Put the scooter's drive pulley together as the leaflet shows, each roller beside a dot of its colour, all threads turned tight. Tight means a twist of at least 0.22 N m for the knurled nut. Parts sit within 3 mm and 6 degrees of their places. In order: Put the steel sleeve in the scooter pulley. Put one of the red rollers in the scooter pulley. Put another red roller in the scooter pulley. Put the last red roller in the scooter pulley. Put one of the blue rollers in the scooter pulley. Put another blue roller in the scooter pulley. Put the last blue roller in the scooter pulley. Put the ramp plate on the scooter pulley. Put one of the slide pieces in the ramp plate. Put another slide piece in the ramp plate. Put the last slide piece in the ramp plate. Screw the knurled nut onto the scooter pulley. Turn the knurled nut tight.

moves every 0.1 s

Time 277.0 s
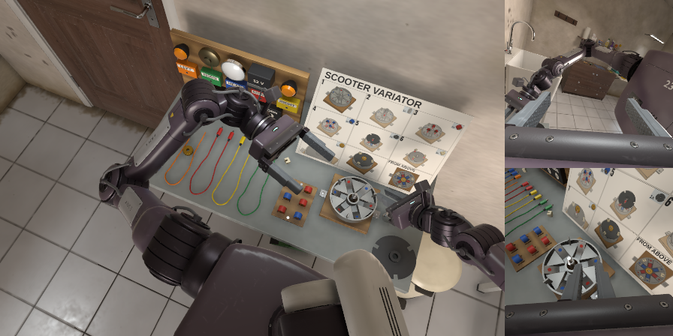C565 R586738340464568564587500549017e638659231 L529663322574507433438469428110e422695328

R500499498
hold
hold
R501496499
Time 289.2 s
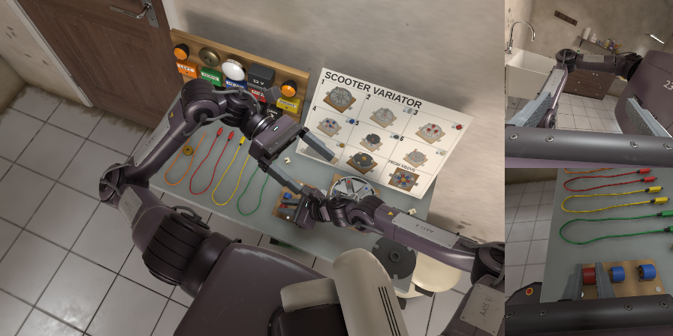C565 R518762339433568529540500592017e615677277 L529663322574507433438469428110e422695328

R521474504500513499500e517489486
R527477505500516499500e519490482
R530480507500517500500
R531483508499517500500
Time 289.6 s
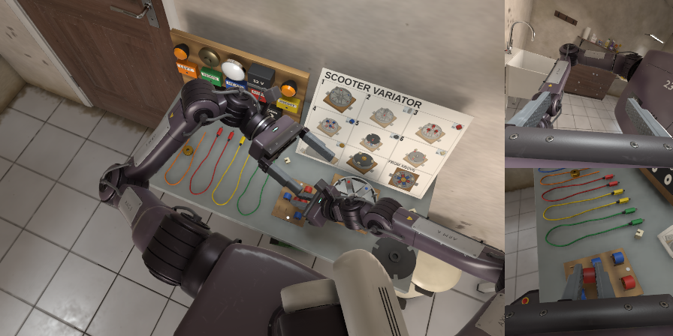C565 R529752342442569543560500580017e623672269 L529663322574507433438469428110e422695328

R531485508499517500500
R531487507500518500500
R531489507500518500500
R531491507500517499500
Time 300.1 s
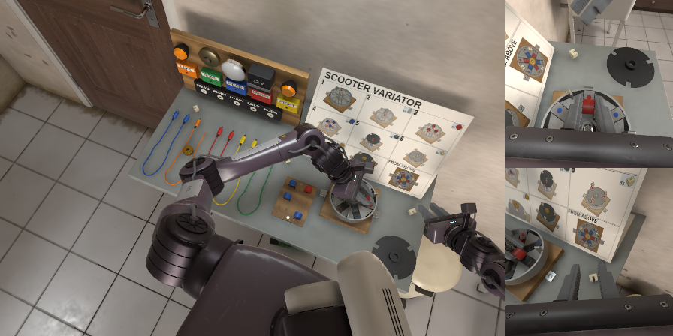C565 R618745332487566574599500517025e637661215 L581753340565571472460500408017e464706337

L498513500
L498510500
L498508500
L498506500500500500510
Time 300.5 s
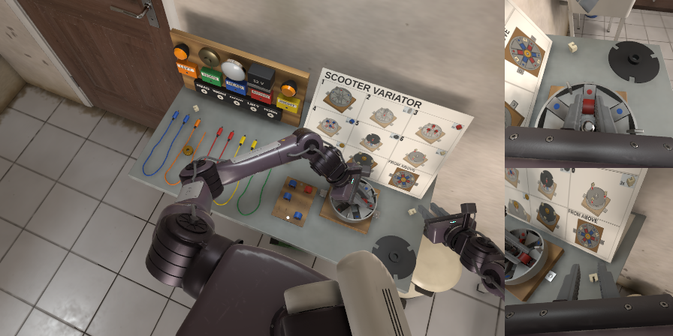C565 R618745332487566574599500517025e637661215 L580758340565571472460500408017e464707336

L499502500500500500507
L499500500
hold
hold
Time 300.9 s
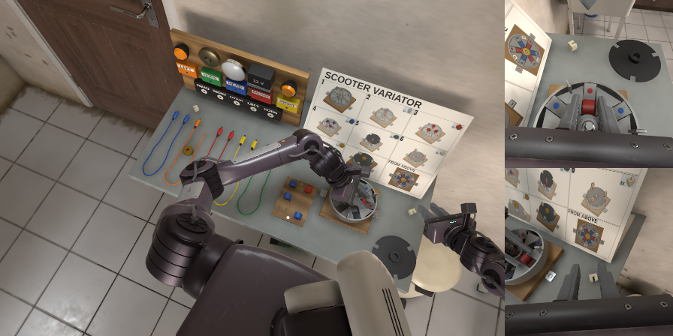C565 R618745332487566574599500517025e637661215 L580759340565571472460500408024e465708336

hold
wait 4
L498499499
hold
hold
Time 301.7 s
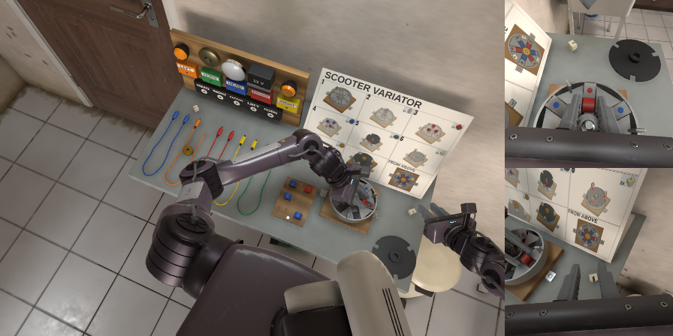C565 R618745332487566574599500517025e637661215 L580759340565571472460500408024e464708336

hold
L498491500
L497482500
L490474503
L481471506500500499509
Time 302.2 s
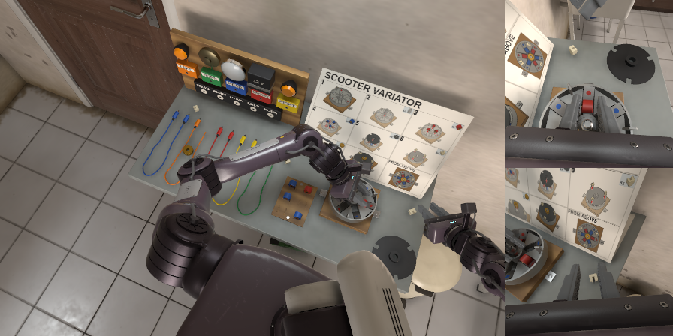C565 R618745332487566574599500517025e637661215 L579752341565571472460500408024e462706338

L468478510e476494502
L457491512499501499500e468495498
L452502514e464494496
L452511515499500499500
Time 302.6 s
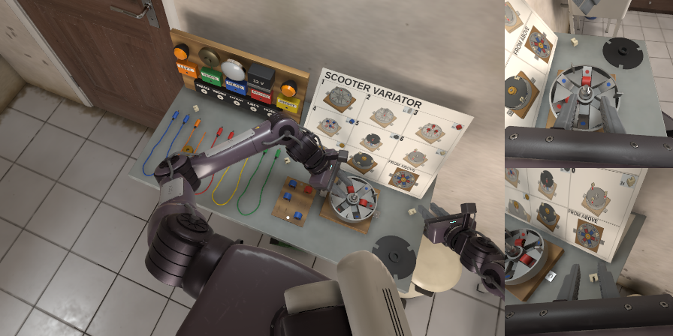C565 R618745332487566574599500517025e637661215 L564747345566570471460500409033e448703337

L454518515499500499500
L458522514
L467521511500500499500
L476517507
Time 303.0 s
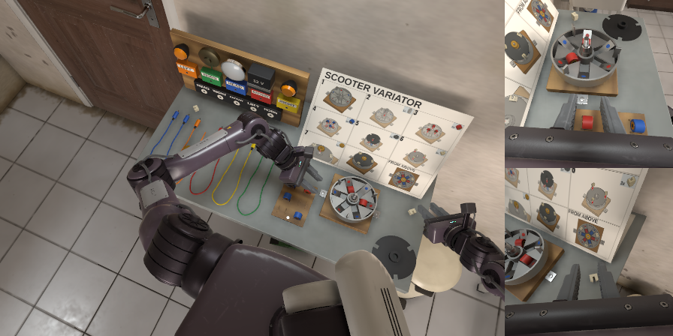C565 R617745332487566574599500517025e637661215 L544756352567569471460500409033e435700334

L487510503
hold
L500500499500500500500
hold
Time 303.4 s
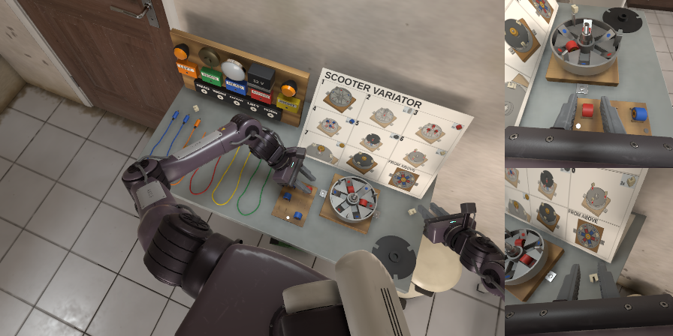C565 R618745332487566574599500517025e637661215 L541759353567568471460500409033e433700333

L499499499
hold
L499502499
L500508499
L500512499
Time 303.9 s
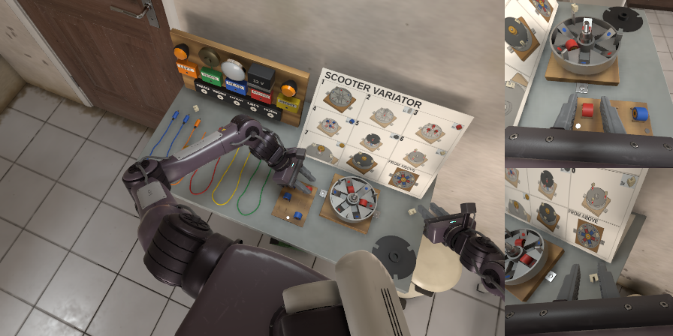C565 R617745332487566574599500517025e637661215 L541760353567568471460500409033e433700333

L500513499
L499511500
L499507500
L499504499
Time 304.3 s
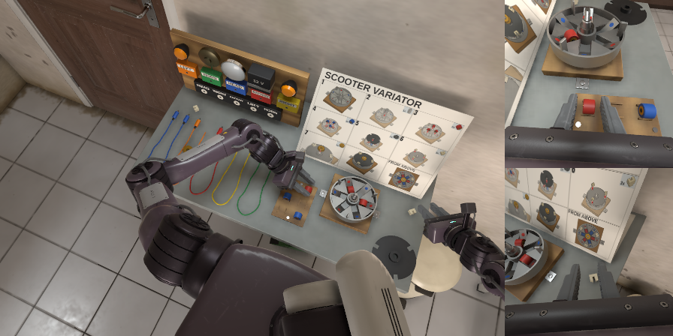C565 R618745332487566574599500517025e637661215 L541765354567568471460500409033e435701332

hold
hold
L499499500500500500479
hold
hold
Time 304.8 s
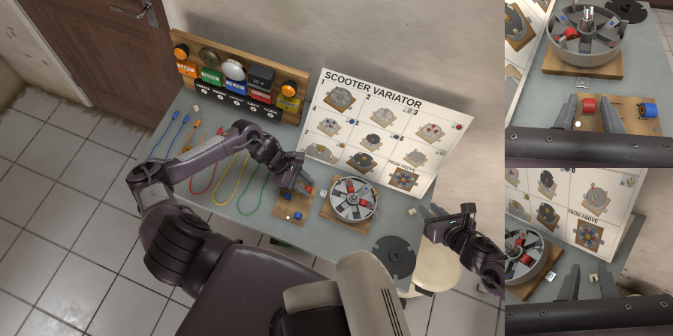C565 R618745332487566574599500517025e637661215 L541766354567568471460500409033e435701332

hold
hold
hold
L500498499
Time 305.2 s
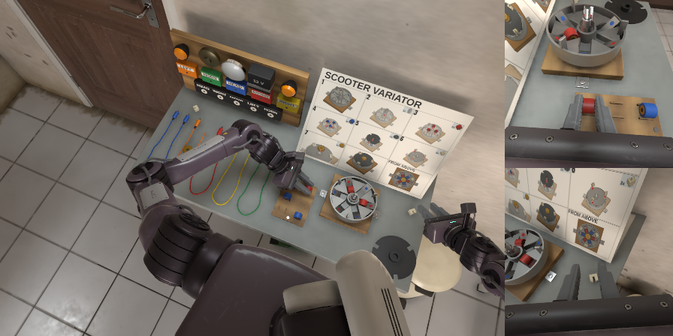C565 R618745332487566574599500517025e637661215 L541766354567568471460500409017e435701332

L501492498500499500500
L503486498500497500500
L506480496500491500500
L510476493500486500500
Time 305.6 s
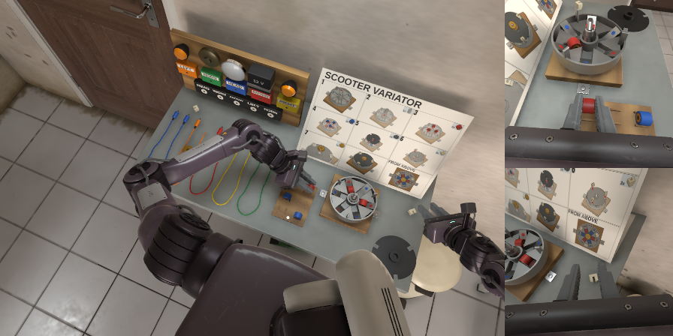C565 R618745332487566574599500517025e637661215 L543760353568569475466500406017e432701331

L512476491500483500500e491505488
L514477492500483500500
L515479492500483500500
L515481493500483500500
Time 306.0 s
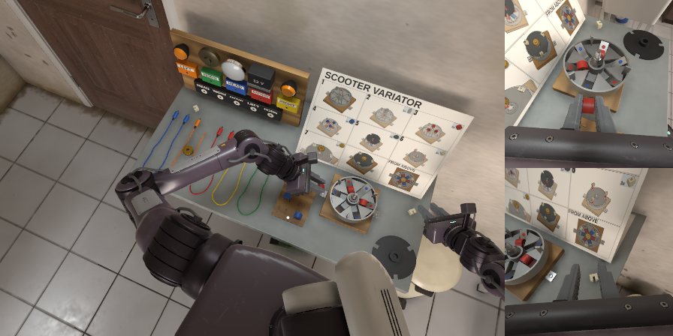C565 R617745332487566574599500517025e637661215 L548751350572569491488500401017e429703327

L514487492500483500500
L513492492500483500500
L513496491500483501500
L514497492500483501500
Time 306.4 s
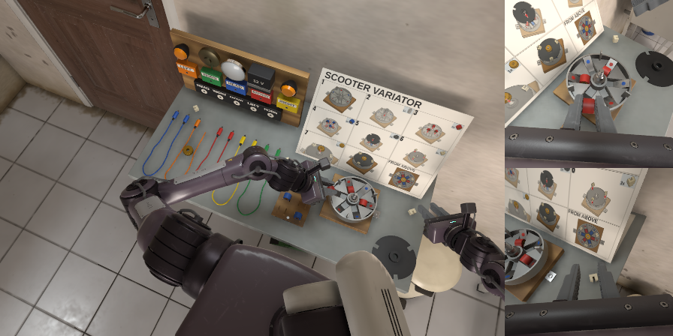C565 R618745332487566574599500517025e637661215 L555746346571570512517499402017e432708323

L514498492501483500500
L513499492501483500500
L513500492500483500500
L513501493500483501500
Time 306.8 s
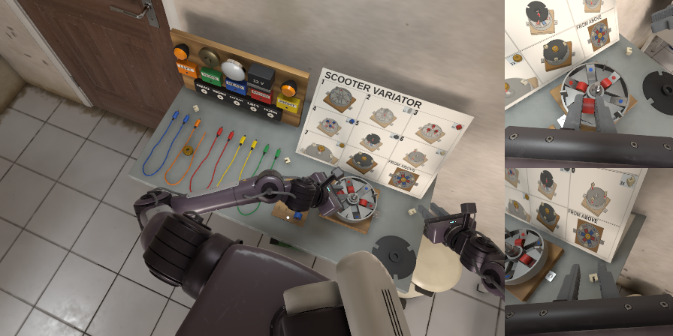C565 R618745332487566574599500517025e637661216 L561746343566570528540500408017e438714318

L512505493500485501500
L510509494500487500500
L505512497500492500500
L500512499501497500500
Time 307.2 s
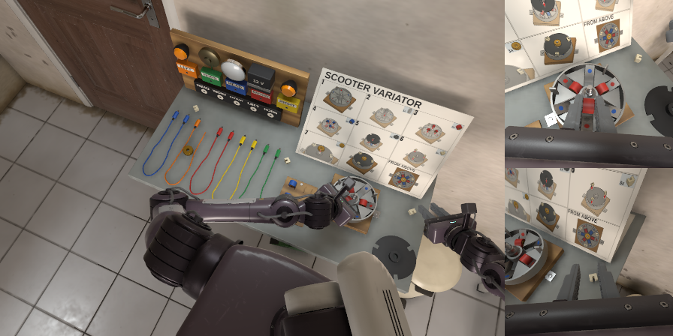C565 R618745332487566574599500517025e637661216 L567749340558571541558500418017e445715321

L498507499
hold
hold
hold
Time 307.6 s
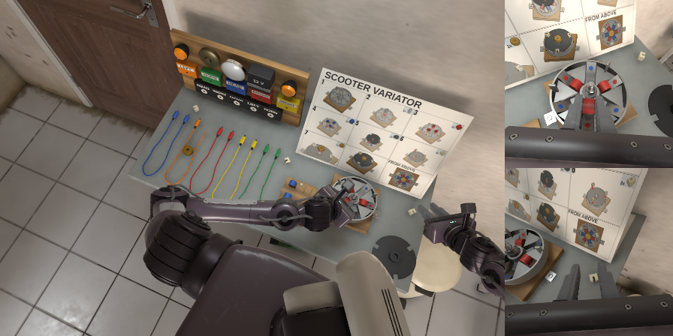C565 R618745332487566574599500517025e637661216 L567752340557571542559501419017e445715322

L499506499
L499512499
L499512499e501503496
L498510499e501503496
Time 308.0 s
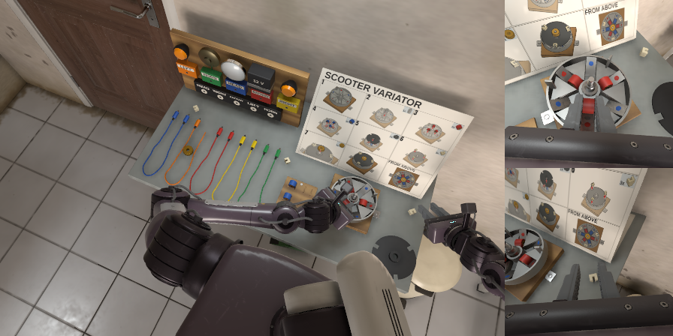C565 R618745332487566574599500517025e637661216 L567757340557571542559500419017e445715322

L498508499e501501499
L499506500500500500510
L499503500499500500508
hold
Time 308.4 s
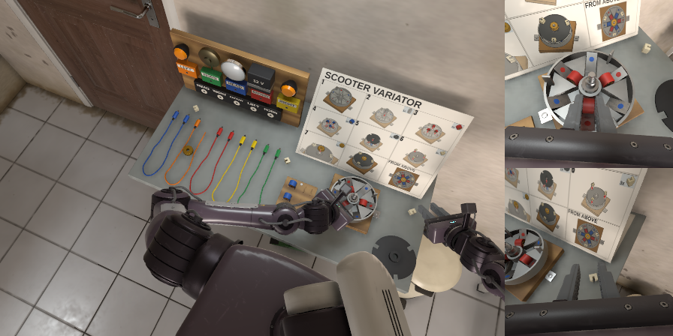C565 R618745332487566574599500517025e637661215 L567759340557571542559500419017e445715321

hold
hold
hold
hold
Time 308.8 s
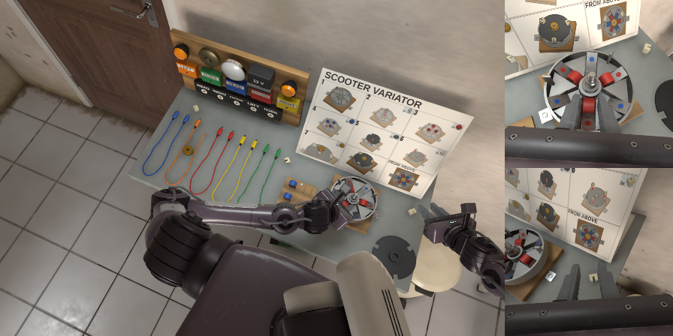C565 R618745332487566574599500517025e637661216 L567759340557571541559500419025e445715321

hold
hold
hold
hold
hold
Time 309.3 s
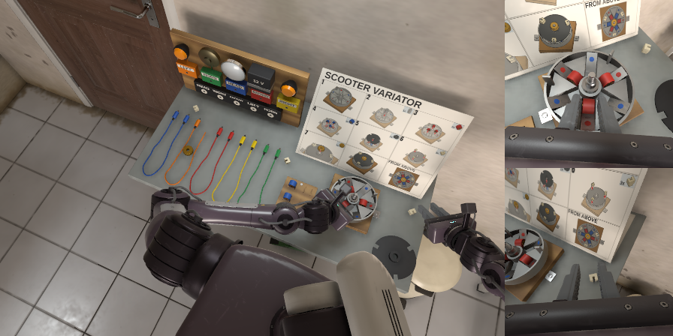C565 R618745332487566574599500517025e637661216 L567759340557571541559500419025e445715321

L498491499
L497482499
L493477498500505499500
L488477497500510499508
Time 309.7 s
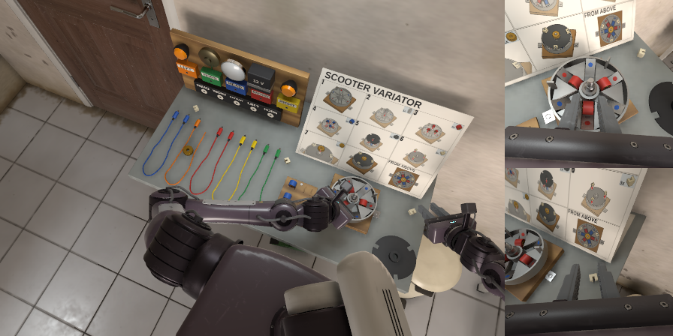C565 R618745332487566574599500517025e637661216 L566752340559571540556500417025e442715321

L482485496500514499500
L479495495501518499500
L477501495500519500500
L477503495499519500500
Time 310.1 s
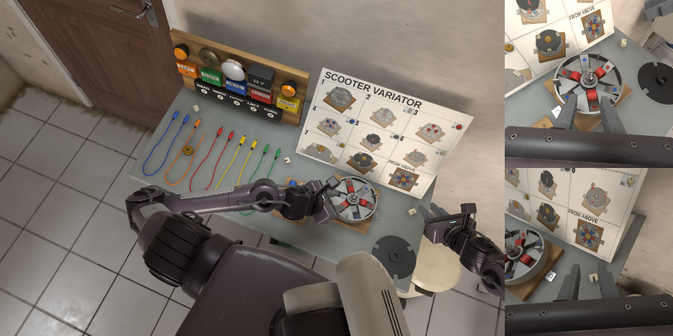C565 R618745332487566574599500517025e637661216 L557749338567570524534500406033e431709320

L478504494500519499500
L477506494500519499500
L477507494500520499500e484481505
L478507495500519499500
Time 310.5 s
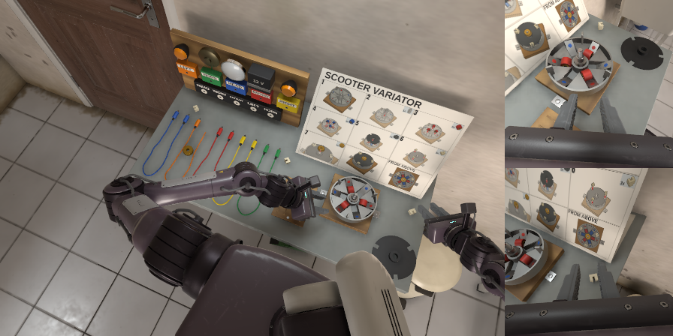C565 R618745332487566574599500517025e637661216 L547751336572569503505500400033e421700323

L478508494500519499500
L478509495500519499500
L478510495500519500500
L478510495500518500500
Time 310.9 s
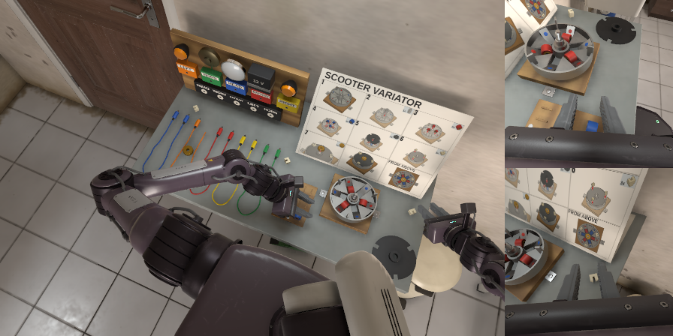C565 R617745332487566574599500517025e637661216 L538756333571569482476500403033e418693325

L482508496500515499500
L487506496500511499500
L493503498500506500500
hold
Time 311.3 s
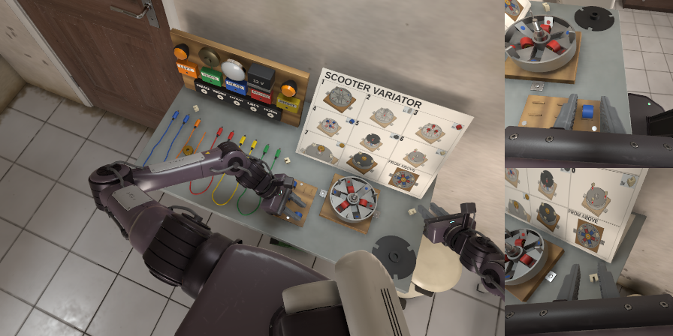C565 R617745332487566574599500517025e637661216 L532758332567568470460500408033e418691327

L500500499
hold
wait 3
L500500499
hold
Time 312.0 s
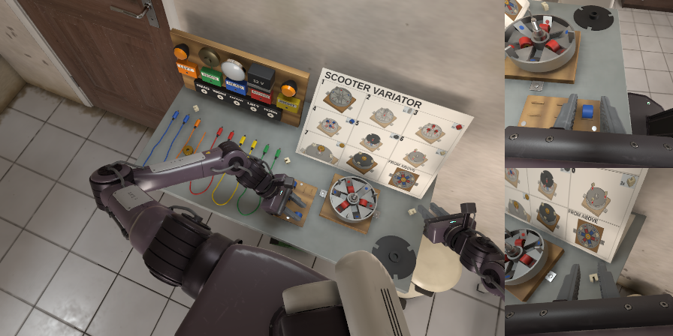C565 R617745332487566574599500517025e637661216 L532759332567568470460500408033e418692327

hold
hold
L499504500
L499510500500499500500
L499513499
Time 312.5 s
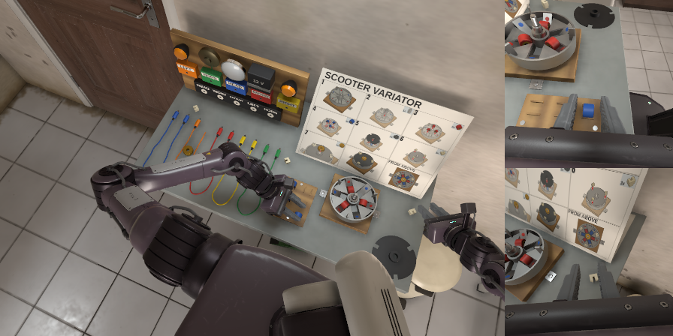C565 R618745332487566574599500517025e637661216 L532761332567568471460500408033e418693327

L499513499
L499509499
L499506499
hold
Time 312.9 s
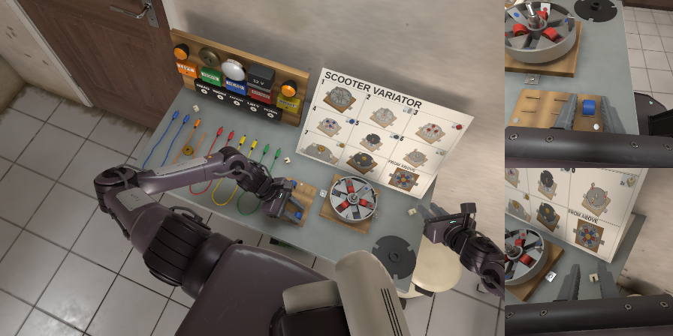C565 R618745332487566574599500517025e637661216 L532766332567568471460500408033e419694326

hold
L500499500500500500480
hold
hold
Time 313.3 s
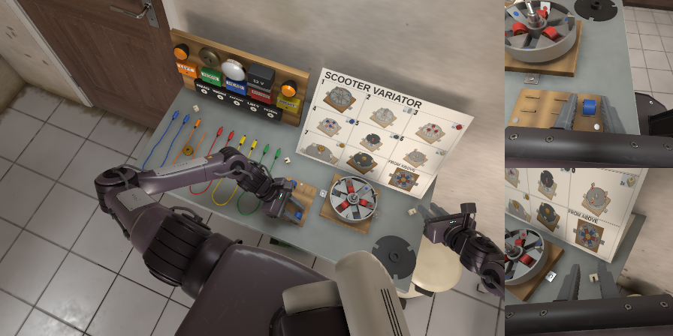C565 R617745332487566574599500517025e637661216 L532766332567568471460500408033e419695326

hold
hold
hold
hold
hold
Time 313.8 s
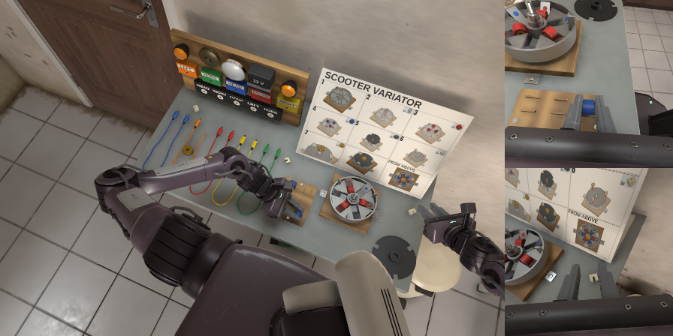C565 R617745332487566574599500517025e637661216 L532766332567568471460500408017e419695326

L499498499500500500495
L501492500500499500500
L505485502500497500500
L514479505500491500500
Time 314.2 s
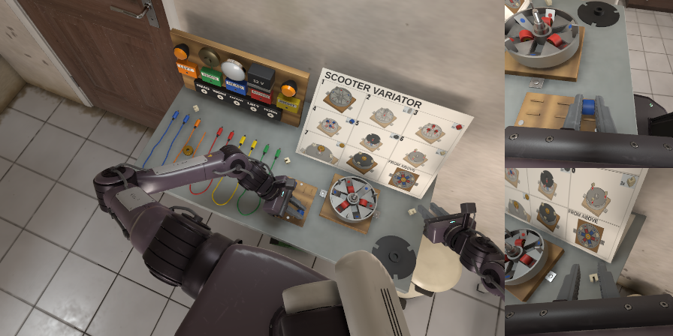C565 R617745332487566574599500517025e637661216 L534761333568568473464499407017e419694326

L521475507500486500500
L525474508500483500500
L527475509501483500500
L527477509501483501500
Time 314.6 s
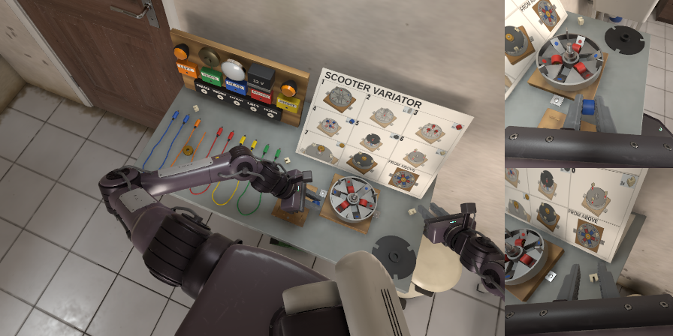C565 R618745332487566574599500517025e637661216 L546750337572569492489500401017e421696326

L527479509500483501500
L526482509500483500500
L526485509500482500500
L526487509500482500500
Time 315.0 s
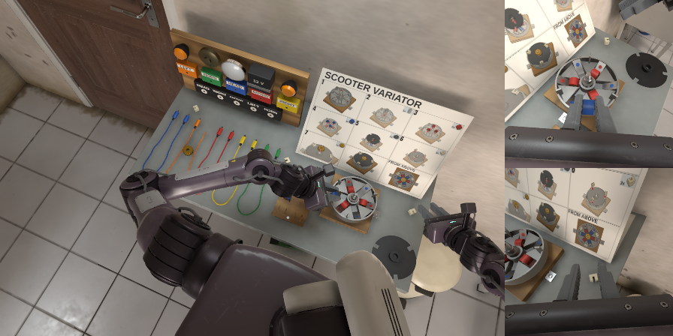C565 R618745332487566574599500517025e637661216 L558743341571569511516499401017e431704327

L526489509500483501500
L526493510500483501500e536520498
L527496510501483500500
L526500509501483500500
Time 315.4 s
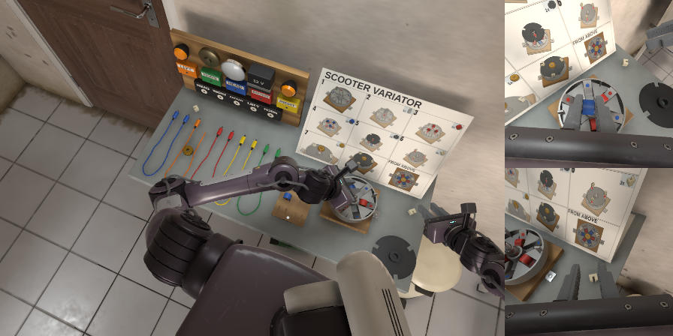C565 R618745332487566574599500517025e637661216 L570741346565570529541500409017e446712327

L524505509500483500500
L521515507500485500500
L516522506500488500500
L508522504501493500500
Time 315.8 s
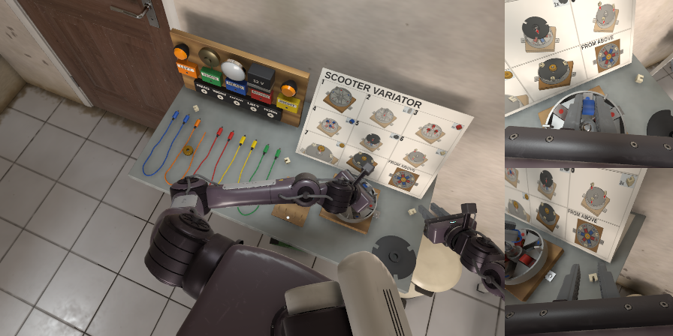C565 R618745332487566574599500517025e637661215 L579747349558571541558499418017e457714328

L502518502
L498510501
hold
hold
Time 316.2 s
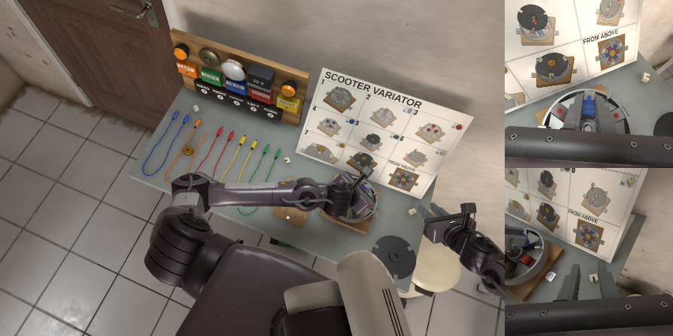C565 R617745332487566574599500517025e637661215 L580752350557570542559500420017e458713329

hold
L500506498
L499512498
L499512500
L498510500
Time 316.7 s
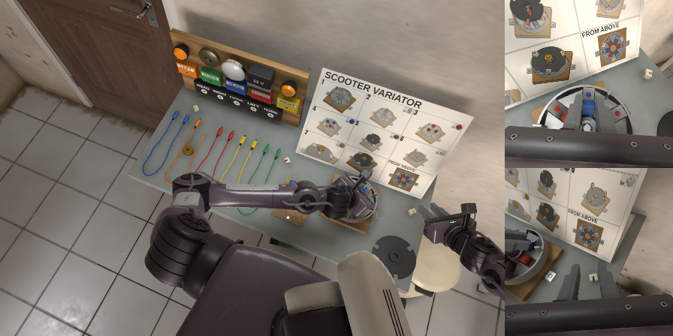C565 R618745332487566574599500517025e637661215 L580756349557570542559500420017e458712330

L498507499
L499506500499500500510
L499503500499500500508
L499500499500500500500
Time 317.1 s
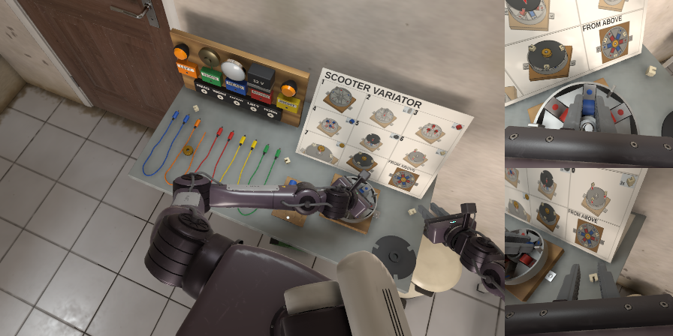C565 R618745332487566574599500517025e637661215 L580759349557571542559499419017e458713330

hold
hold
hold
hold
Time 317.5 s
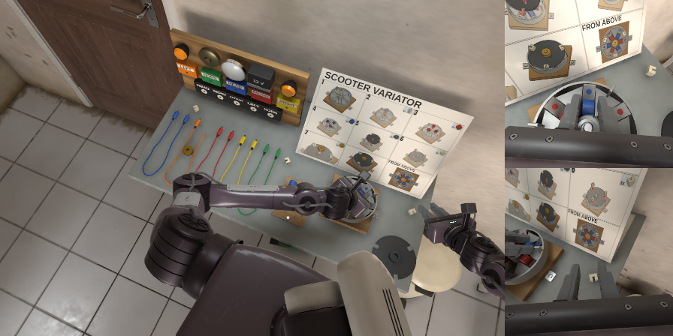C565 R618745332487566574599500517025e637661215 L580759349557571542559500420025e458712330

hold
hold
L499491500
L498483500
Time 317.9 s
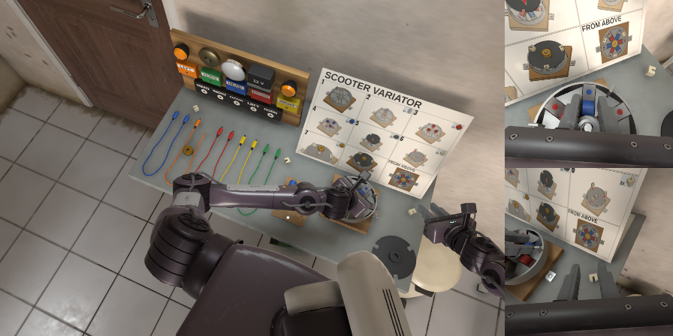C565 R618745332487566574599500517025e637661215 L580759349557571542559500419025e458712330

L492477503500499500500
R497498500500500500508 L484474509500498500500
R486496503500497500500 L474477516501495500500
R473493508500492499500 L465482522501493499500e475498495
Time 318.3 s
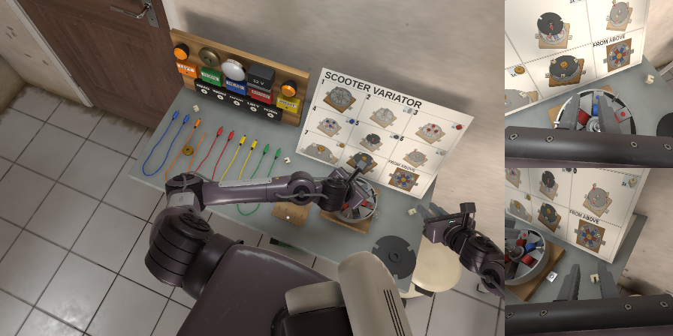C565 R616744333485565574598500519025e637661216 L574747353555570544562500422025e453712329

R460491512500488499500 L459487525501492499500
R449490514500485499500 L457490526501491500500
R446491515499484500500 L457491527501491500500
R446493516499483500500 L457492527501491499500
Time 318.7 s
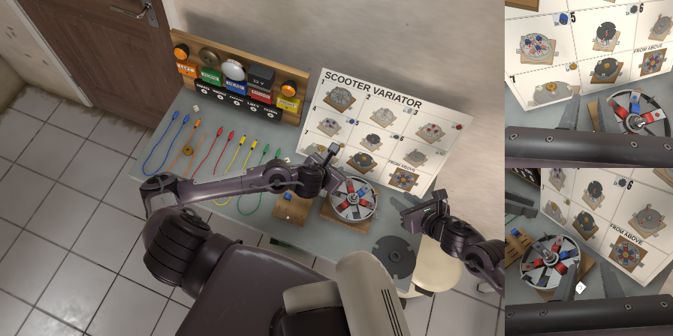C565 R595741339471566569592500539033e638662226 L555742365550569552572501431025e439708327

R445495516500483499500e497500541 L457494527501491499500e471488494
R445497515500483499500e495499544 L457496527501491499500e473487493
R446501515499483500500 L457497527501492499500
R446504515499484500500 L457498527501492500500
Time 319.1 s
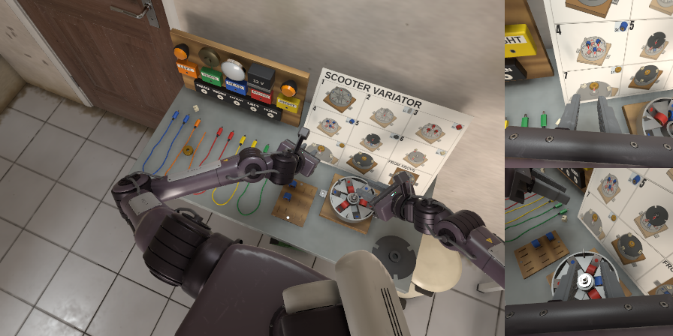C565 R571740346454567558578500562033e636662245 L537741377544568559580500441025e425701325

R448509515500484500500 L457500527501491500500
R449513514500484500500 L457501527501491499500
R450517513500485500500 L457503527501491499500
R452521513500485499500 L457504526501491500500
